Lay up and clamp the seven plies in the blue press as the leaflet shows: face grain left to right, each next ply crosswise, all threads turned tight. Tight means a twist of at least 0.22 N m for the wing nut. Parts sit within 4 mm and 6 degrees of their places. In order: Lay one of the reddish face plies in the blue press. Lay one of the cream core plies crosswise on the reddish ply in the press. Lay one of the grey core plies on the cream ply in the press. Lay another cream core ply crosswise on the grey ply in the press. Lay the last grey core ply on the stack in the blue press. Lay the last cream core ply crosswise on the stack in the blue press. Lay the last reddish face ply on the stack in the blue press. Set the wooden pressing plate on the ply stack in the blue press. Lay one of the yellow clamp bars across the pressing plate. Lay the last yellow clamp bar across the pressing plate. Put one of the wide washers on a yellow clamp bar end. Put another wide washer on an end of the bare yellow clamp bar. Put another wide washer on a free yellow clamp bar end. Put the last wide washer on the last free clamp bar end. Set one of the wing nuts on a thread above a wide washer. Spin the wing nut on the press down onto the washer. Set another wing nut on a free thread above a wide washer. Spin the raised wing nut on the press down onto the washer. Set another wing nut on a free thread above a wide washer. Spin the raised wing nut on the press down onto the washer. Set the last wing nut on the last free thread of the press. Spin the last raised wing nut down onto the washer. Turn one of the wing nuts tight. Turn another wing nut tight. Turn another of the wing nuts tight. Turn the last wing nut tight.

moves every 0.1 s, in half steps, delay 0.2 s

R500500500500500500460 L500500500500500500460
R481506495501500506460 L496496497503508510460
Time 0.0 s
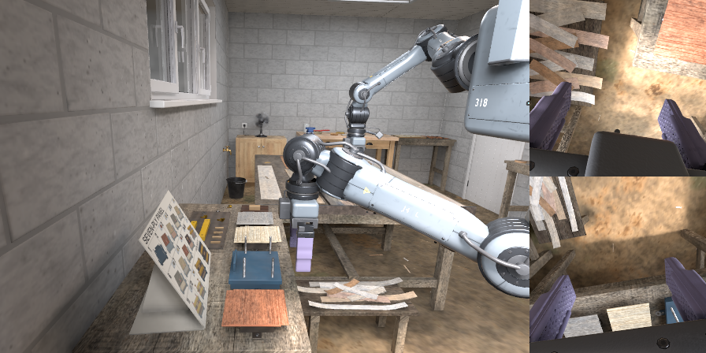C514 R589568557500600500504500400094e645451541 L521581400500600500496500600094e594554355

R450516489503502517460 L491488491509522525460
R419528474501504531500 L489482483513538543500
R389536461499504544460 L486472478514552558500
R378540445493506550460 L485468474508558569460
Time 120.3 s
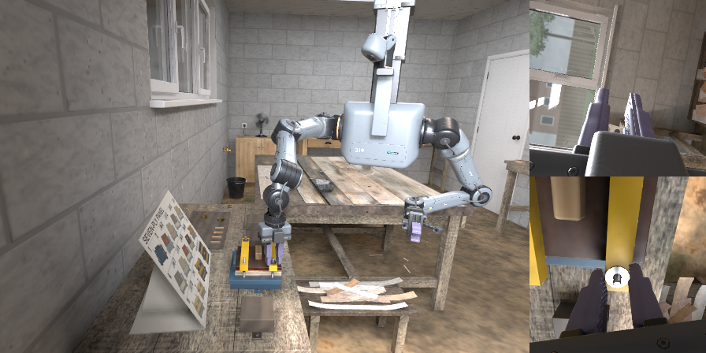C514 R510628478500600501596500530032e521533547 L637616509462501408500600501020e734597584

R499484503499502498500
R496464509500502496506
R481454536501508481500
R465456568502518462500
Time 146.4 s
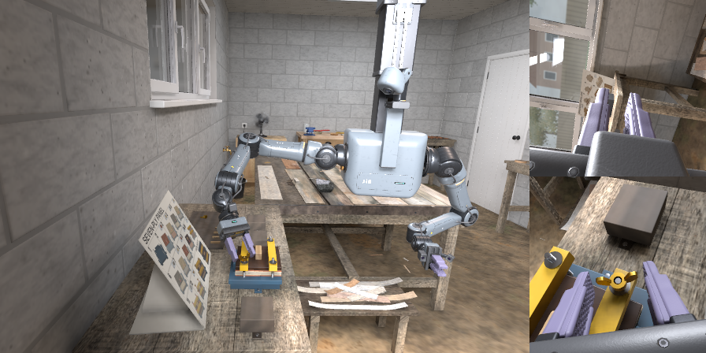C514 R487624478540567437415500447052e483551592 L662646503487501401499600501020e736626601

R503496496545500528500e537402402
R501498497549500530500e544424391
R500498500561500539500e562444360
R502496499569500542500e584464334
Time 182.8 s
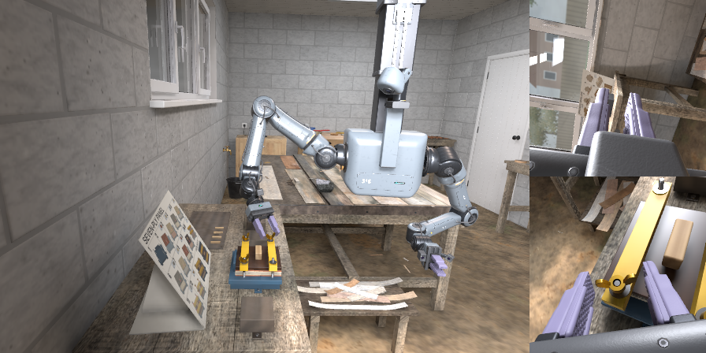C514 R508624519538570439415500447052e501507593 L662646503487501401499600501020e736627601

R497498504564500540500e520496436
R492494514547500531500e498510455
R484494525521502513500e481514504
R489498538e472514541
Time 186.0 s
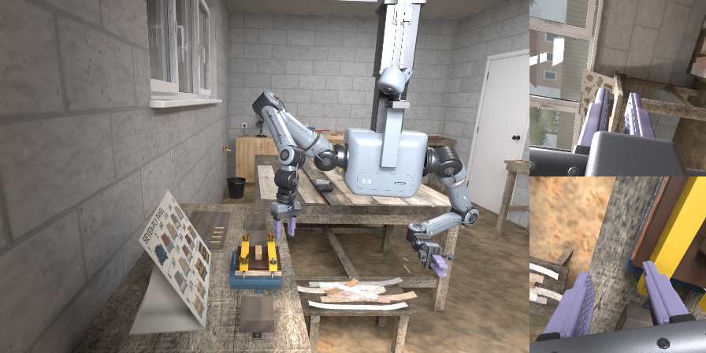C514 R520624518500600501415500447051e502508576 L662646502487501401500600501020e736626601

R450498542
R470500560
R493502566
R524500546
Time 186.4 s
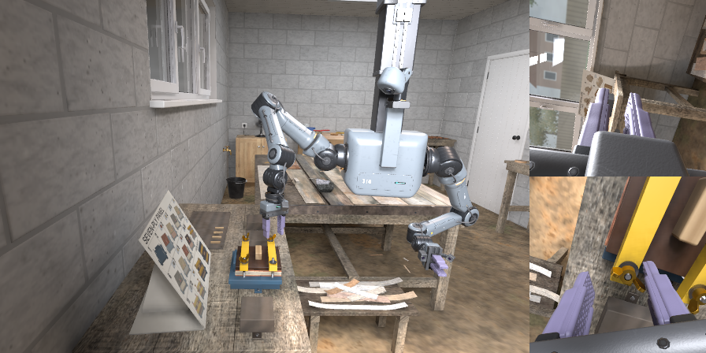C514 R510624522500600500415500447052e500509581 L662646502487501401499600501020e736626601

R545500519
R553500484
R552502457
R531500441
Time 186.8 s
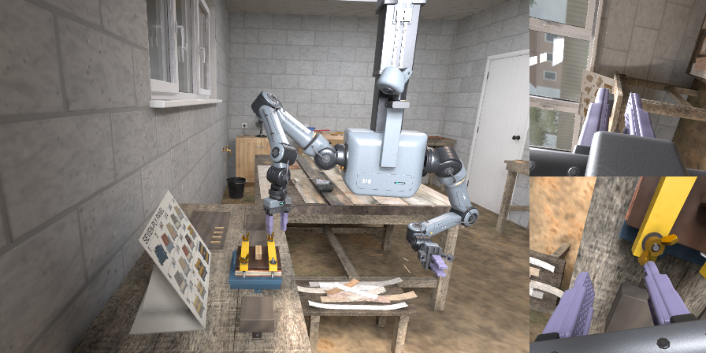C514 R515624530500600500415500447053e500508588 L662646503487501401499600501020e736626601

R508500436
R476500454
R455500481
R446498514e494502531
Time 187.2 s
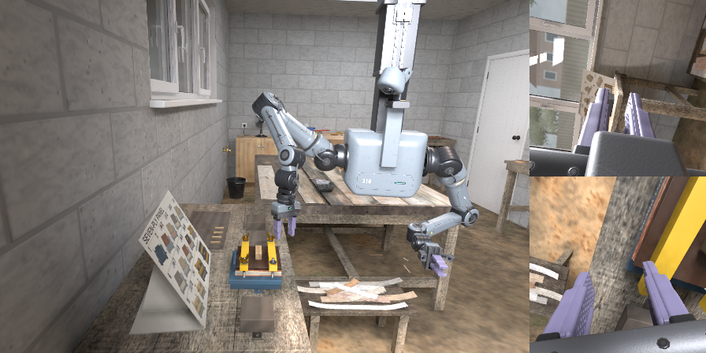C514 R520624518500600501415500447052e501508576 L662646502487501401500600501020e736626601

R450498542e492498552
R469500559e495498560
R492502564
R522502547
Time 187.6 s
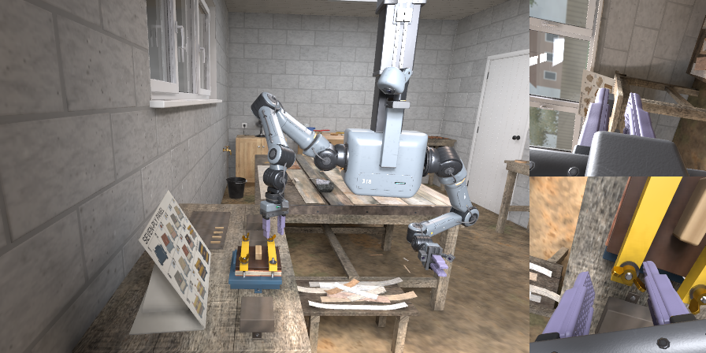C514 R510624522500600500415500447052e500509581 L662646502487501401499600501020e736626601

R544500521
R554500486
R552502457
R533500440
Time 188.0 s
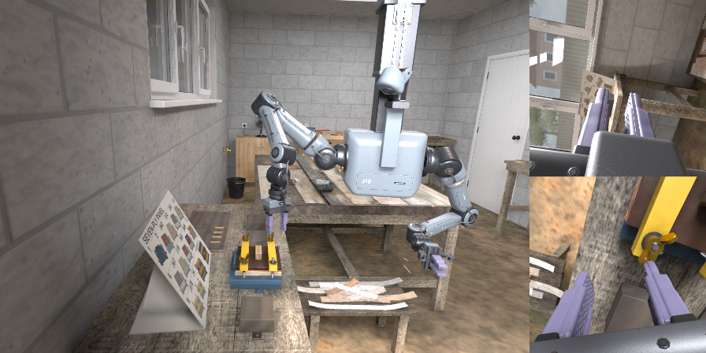C514 R515624530500600500415500447053e500508589 L662646503487501401499600501020e736627601

R510500435
R476500454
R454500480
R446498514
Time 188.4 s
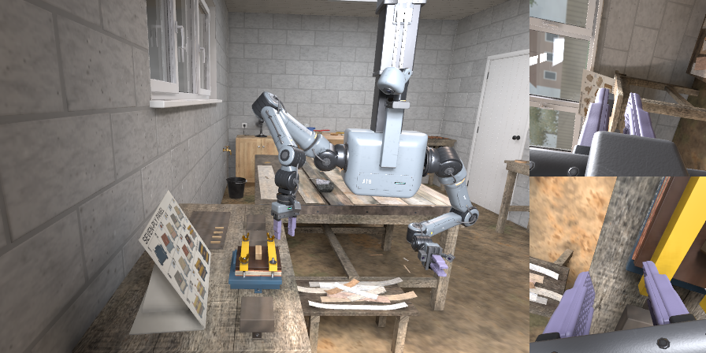C514 R520624518500600501415500447052e501509576 L662646502487501401500600501020e736627601

R450498542
R469500559e496496559
R492502564e502492554
R522500543
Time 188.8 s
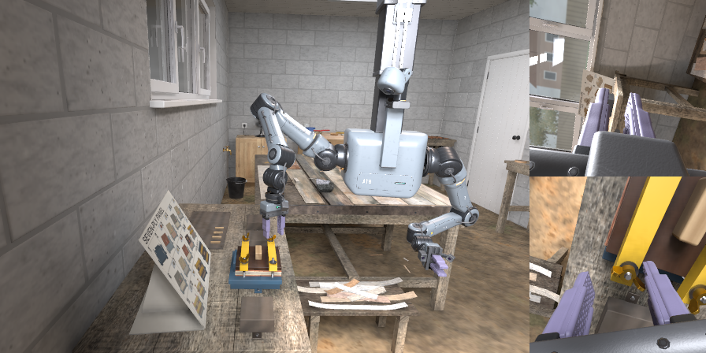C514 R510624522500600500415500447052e499510581 L662646502487501401499600501020e736627601

R541500516
R531500503
hold
hold
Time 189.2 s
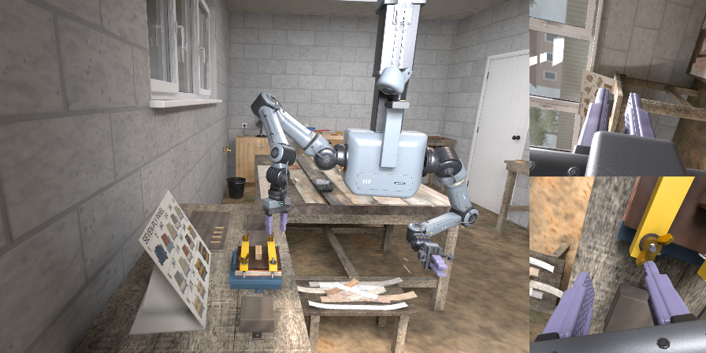C514 R514624530500600500415500447053e500509588 L662646503487501401499600501020e736627601

R502500499
R501498497500500500503
R503478494499500498503
R507456484495500496503
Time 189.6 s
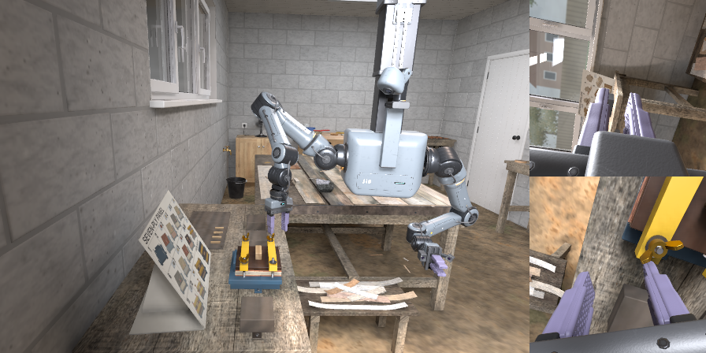C514 R515624530500600500415500447052e500509588 L662646503487501401499600501020e736627601

R520442457484498488503
R534436429475496480500
R543422412469496474500
R545406408466494471500
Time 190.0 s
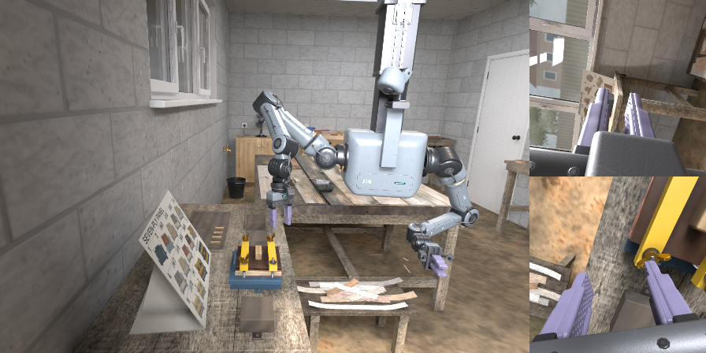C514 R518614523506599492416501446055e501507592 L662646503487501401499600501020e736627601

R546392415463492470500
R544384423463492470500
R541378434464490472500e484532532
R538372445464488472500
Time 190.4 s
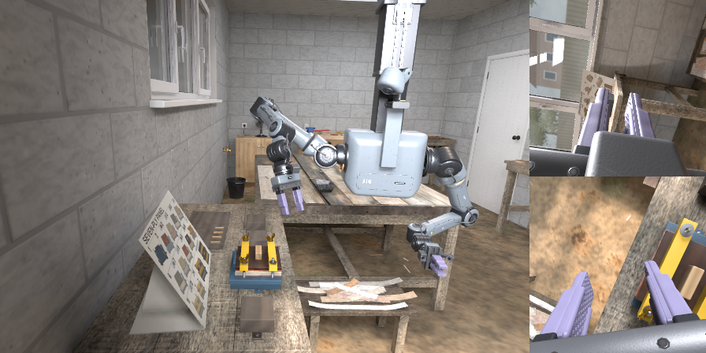C514 R528592504528590468419504441055e498513601 L662646502487501401499600501020e736627601

R534366454464488472500
R529362466463488475500
R526360476463488475500
R522360486464486477500
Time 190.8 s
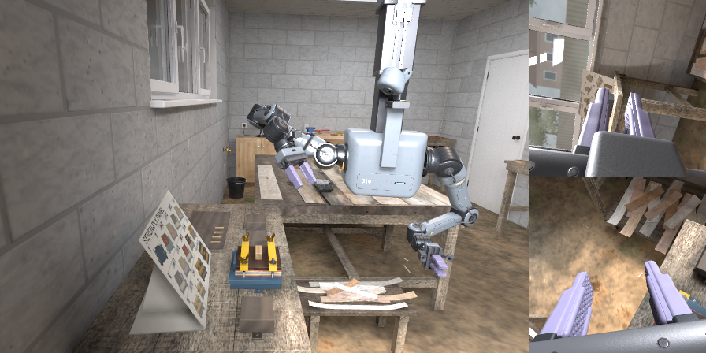C514 R536564493549571449425503433055e494520606 L662646503487501401499600501020e736626601

R517358497462486478500
R511356508462488478500
R508356518462486478500
R503360526462486478500
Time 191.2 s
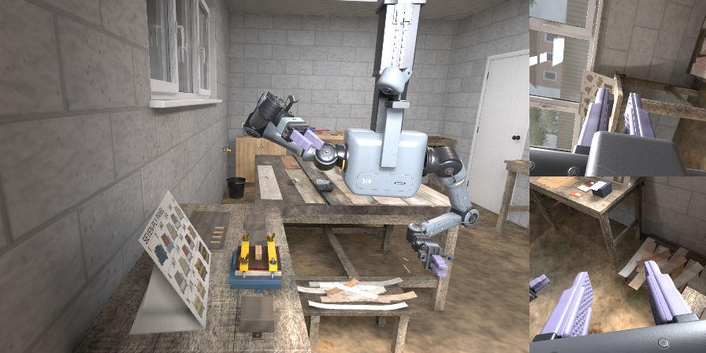C514 R541532491565545438432496426055e490530608 L662646502487501401499600501020e736626601

R498362538462486480500
R494364547462486480500
R490366556462486480500
R482372563462488480500
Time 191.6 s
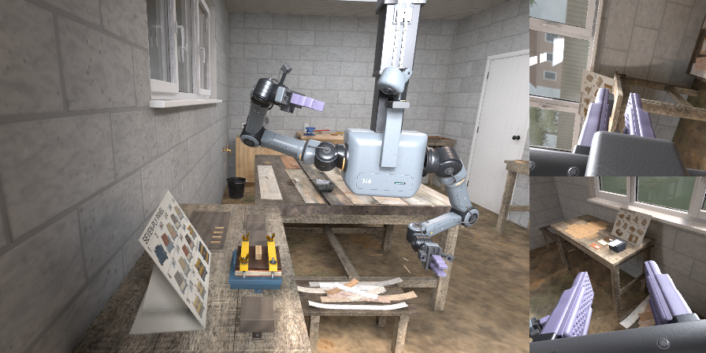C514 R541501498576516437439483422055e487540607 L662646502487501401499600501020e736626601

R476380573462488480500
R472386585460488481500
R466394590460488481500
R460400598461488483500e493534454
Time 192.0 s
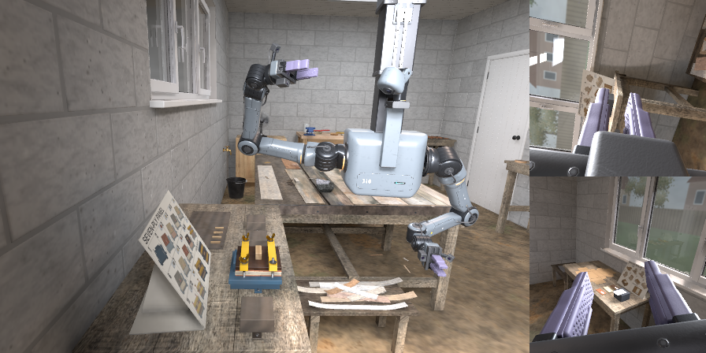C514 R536474513582486444443469424055e484549601 L662646503487501401499600501020e736626601

R456408602461488483500e495524462
R452418607460488481500e497522465
R448428612460488481500e501520465
R445436615461490483500e499516466
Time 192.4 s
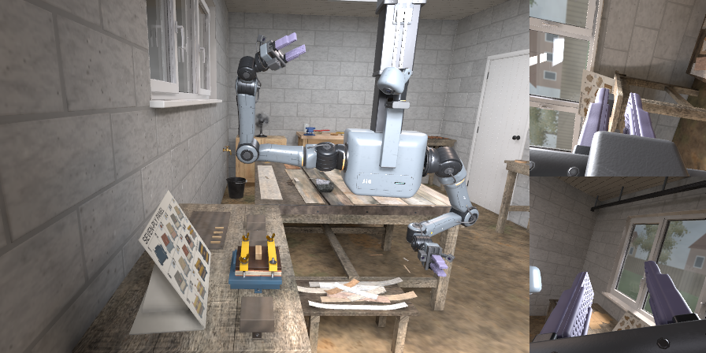C514 R527452535583461460444455430055e482556592 L662646503487501401499600501020e736627601

R439446621461490483500
R436460623460490481500
R433472622462490480500
R429480624462490482500
